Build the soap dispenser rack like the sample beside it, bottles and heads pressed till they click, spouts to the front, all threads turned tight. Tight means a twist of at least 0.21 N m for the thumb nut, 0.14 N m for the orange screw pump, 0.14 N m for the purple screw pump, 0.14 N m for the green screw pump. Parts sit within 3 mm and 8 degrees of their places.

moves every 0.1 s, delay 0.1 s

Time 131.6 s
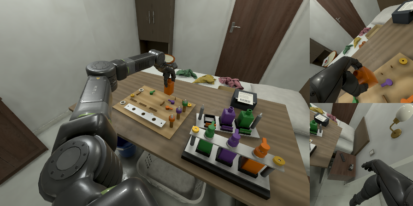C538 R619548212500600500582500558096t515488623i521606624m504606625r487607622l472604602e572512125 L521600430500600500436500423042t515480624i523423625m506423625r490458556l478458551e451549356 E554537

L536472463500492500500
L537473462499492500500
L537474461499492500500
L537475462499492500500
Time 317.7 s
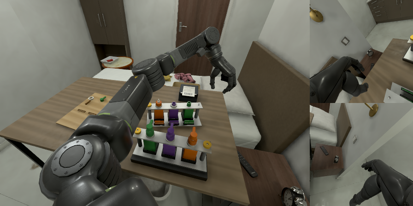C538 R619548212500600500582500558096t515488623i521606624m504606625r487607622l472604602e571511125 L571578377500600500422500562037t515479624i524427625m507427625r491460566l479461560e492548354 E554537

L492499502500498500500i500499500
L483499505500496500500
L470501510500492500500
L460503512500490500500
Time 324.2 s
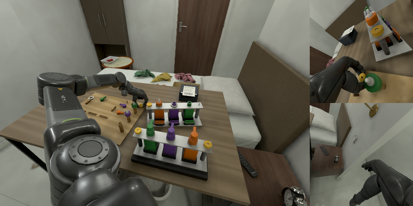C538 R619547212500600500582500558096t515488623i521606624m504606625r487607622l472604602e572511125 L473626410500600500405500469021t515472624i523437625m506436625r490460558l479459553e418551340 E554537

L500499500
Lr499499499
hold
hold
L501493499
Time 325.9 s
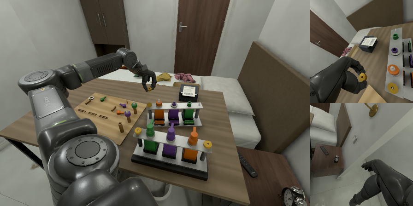C538 R619548213500600500582500558096t515488623i521606624m504606625r487607622l472604602e572511125 L491590404500600500429500430020t515471624i524437625m506436626r490457556l478458551e414547337 E554537

L545477487500479500500
L546481486500480500500
L547483486500480500500
L548486485500480500500
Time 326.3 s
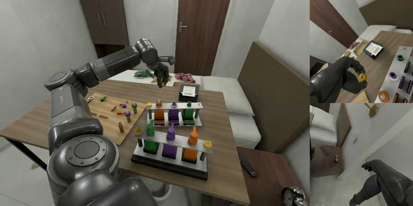C538 R619548212500600500582500558096t515488623i521606624m504606625r487607622l472604602e572511125 L509582398500600500451500413020t515471624i524437625m506436626r490457556l478458551e424551345 E554537

L548490485500480500500e554510524
L548494485500480500500e556507520
L548497485500480500500
L548503484500480500500
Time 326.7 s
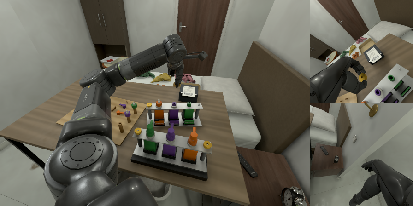C538 R619548213500600500582500558096t515488623i521606624m504606625r487607622l472604602e572511125 L528578392500600500478500403020t515471624i524437625m506436626r490457556l478458551e445556355 E554537

L548508484500480500500t500491498i499503500
L544516486500481500500t500492498i499502500m500507497
L539523487500481500500t500493498m500506497
L530531490500481500500t500491498i500503499m500507497
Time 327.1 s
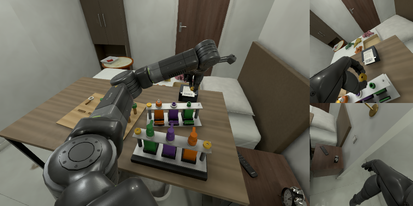C538 R619548213500600500582500558096t515488623i521606624m504606625r487607622l472604602e571511125 L547583386500600500506500400020t515471624i523437625m506436626r490457556l478458551e470559358 E554537

L521535492500483500500e531513495
L511531496500487500500e519510496
L505522498500491500500
L501510500500495500500
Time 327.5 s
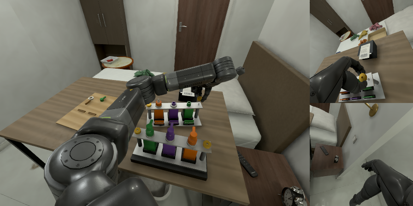C538 R619548212500600500582500558096t515488623i521606624m504606625r487607622l472604602e571511125 L554596383500600500528500404020t515472624i524438625m507436625r490457556l478458551e483564356 E554537

hold
L499499500
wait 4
L498499500t501490498
hold
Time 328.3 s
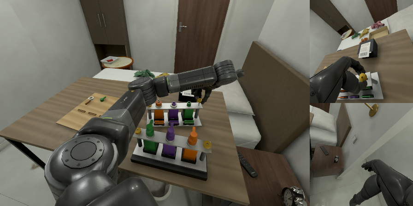C538 R619548212500600500582500558096t515488623i521606624m504606625r487607622l472604602e571511125 L555598383500600500530500405020t515472624i524438625m507436625r490457556l478458551e485565355 E554537

hold
hold
Lt501492498i499502500m499505498
hold
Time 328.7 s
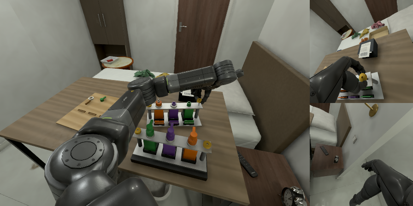C538 R619548212500600500582500558096t515488623i521606624m504606625r487607622l472604602e571511125 L554598383500600500530500405020t515472625i524437625m507436625r490457556l478458551e485565355 E554537

Li499502499
Lt500492498
hold
hold
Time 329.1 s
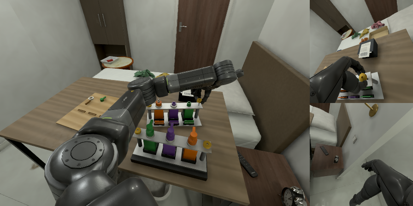C538 R619548212500600500582500558096t515488623i521606624m504606625r487607622l472604602e571511125 L554598383500600500530500405020t516472624i523437625m506436625r490457556l478458551e485565355 E554537

L499503500500500498500
L499506501501500497500
L499507501
L500506501
